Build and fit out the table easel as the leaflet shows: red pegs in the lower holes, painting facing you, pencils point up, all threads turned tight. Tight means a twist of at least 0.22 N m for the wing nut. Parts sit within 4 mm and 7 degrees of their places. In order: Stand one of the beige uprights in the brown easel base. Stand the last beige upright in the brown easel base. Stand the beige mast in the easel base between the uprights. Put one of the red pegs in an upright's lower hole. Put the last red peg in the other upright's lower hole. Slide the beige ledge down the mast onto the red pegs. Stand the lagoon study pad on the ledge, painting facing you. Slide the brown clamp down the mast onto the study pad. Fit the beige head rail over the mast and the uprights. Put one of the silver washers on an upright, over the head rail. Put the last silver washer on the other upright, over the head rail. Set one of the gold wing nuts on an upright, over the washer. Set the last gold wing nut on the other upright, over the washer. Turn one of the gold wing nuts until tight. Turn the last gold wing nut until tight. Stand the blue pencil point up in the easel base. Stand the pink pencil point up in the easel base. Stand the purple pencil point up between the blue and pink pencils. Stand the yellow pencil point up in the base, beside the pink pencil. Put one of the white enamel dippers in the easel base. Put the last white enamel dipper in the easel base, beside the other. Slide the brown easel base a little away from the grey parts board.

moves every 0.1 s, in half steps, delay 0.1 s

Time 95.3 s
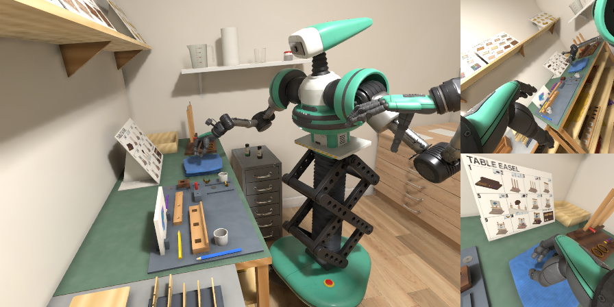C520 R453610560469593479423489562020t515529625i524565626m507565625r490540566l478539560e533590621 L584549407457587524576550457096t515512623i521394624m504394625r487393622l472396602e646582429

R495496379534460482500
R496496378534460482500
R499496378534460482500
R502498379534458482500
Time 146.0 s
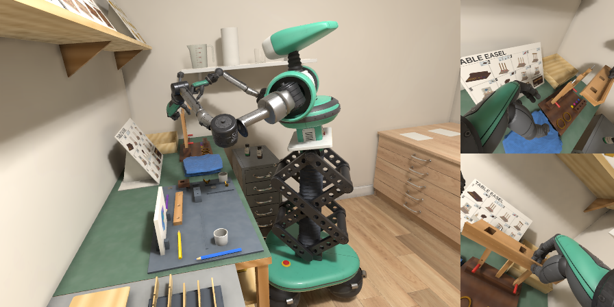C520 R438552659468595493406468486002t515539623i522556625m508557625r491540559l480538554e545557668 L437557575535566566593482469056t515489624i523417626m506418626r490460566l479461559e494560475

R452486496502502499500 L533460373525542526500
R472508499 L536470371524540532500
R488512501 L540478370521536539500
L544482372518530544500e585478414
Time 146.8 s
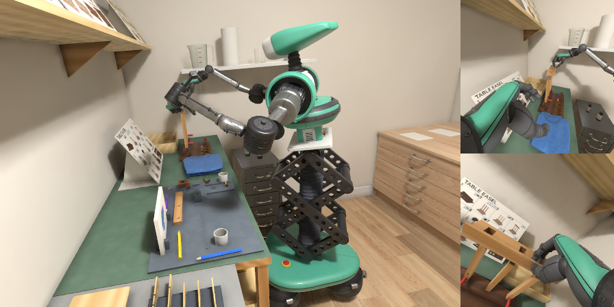C520 R429551658469595494406469487002t515539623i522556625m508557625r491540559l480538554e539554663 L452546532531568566568532434056t515489624i523417626m506418626r490460566l479461559e520557448

L574462412498516554500e539590519
L591444417491514559500
L598428434486510558500
L596420461481508549500
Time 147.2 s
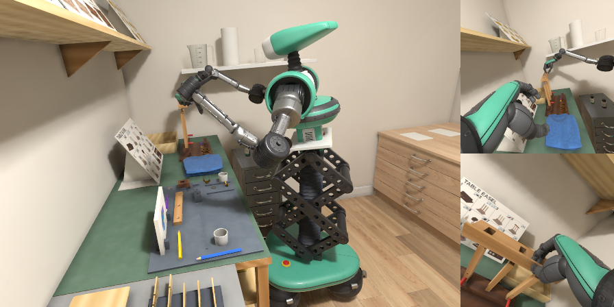C520 R428551658469595494406469487002t515539623i522556625m508557625r491540559l480538554e539554663 L466539516511577563546552428056t515489624i523417626m506418626r490460566l479461559e528572450

L588418481480506537500
L574424495482504526500
L561436502486502518500
L545452504491500512500
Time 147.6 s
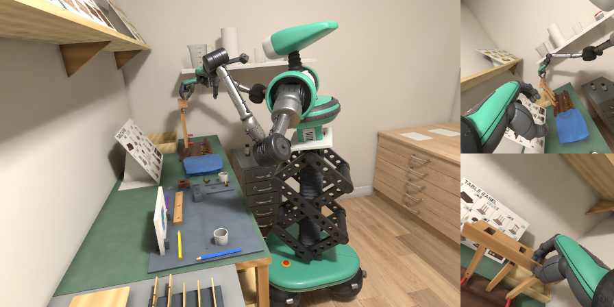C520 R429551658469595494406469487002t515539623i522556625m508557625r491540559l480538554e539554663 L484522511488585551527552419056t515489624i523417626m506418626r490460566l479461559e527567448

L532466503495500506500
L517480502497500502500
hold
hold
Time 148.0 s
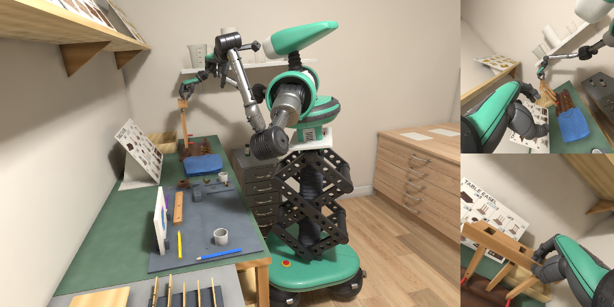C520 R429551658469595494406469487002t515539623i522556625m508557625r491540559l480538554e539554663 L490516511484587548525550417056t515489624i523417626m506418626r490460566l479461559e526563447

hold
hold
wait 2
R502496499
hold
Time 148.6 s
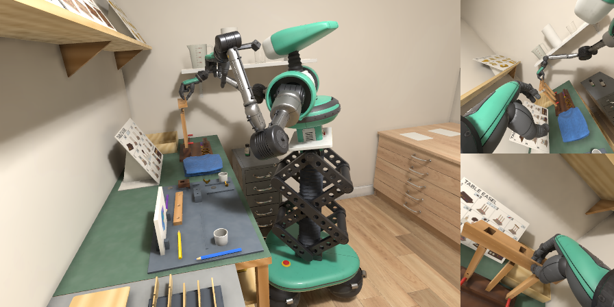C520 R429551658469595494406469487002t515539623i522556625m508557625r491540559l480538554e539554663 L490516511485587548525550417056t515489624i523417626m506418626r490460566l479461559e526563447

hold
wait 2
R503502500498502501500
R503506500
R503510500498504501500
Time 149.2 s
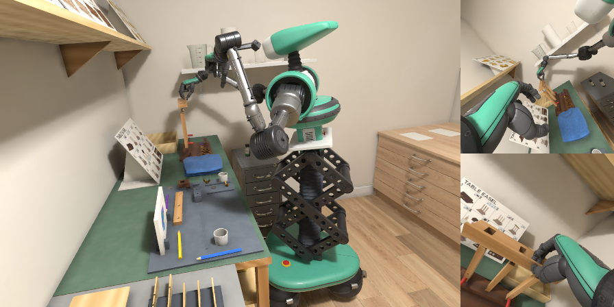C520 R429551658469595494406468488002t515539623i522556625m508557625r491540559l480538554e540555664 L490516511485587548525550417056t515489624i523417626m506418626r490460566l479461559e526563447

R501508502498504501500
R503506500498504501500
R501506502
R501508502
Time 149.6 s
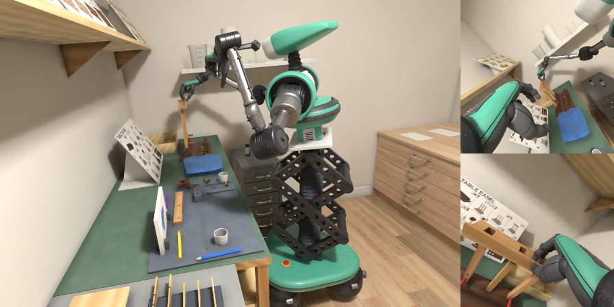C520 R429553658468595494406468490002t515539623i522556625m508557625r491540559l480538554e541556664 L490516511485587548525550417056t515489624i523417626m506418626r490460566l479461559e526563447

R500510500
R502510499
R502510499
R503510500
